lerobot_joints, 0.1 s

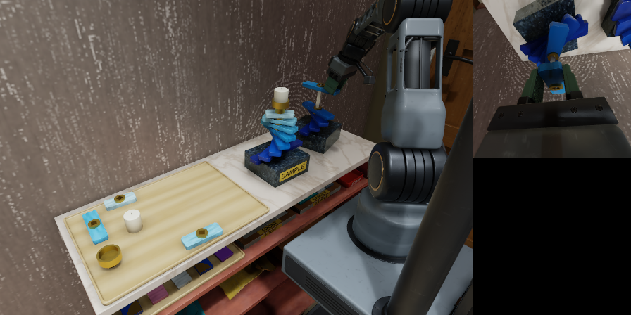R joints 45 24 91 19 54 -58, 466 -331 223, 34 3 -94, -7 100 1, 35. Torso joints 451. Base. Camera -124 563 581, 66 -53 -53, -63 -78 -1
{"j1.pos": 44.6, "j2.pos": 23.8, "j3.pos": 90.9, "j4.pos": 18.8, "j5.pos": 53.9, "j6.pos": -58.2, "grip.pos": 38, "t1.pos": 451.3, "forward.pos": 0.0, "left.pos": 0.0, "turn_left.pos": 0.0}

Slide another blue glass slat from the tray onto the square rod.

{"j1.pos": 44.6, "j2.pos": 25.1, "j3.pos": 92.7, "j4.pos": 19.8, "j5.pos": 50.8, "j6.pos": -59.6, "grip.pos": 1, "t1.pos": 451.3, "forward.pos": 0.0, "left.pos": 0.0, "turn_left.pos": 0.0}
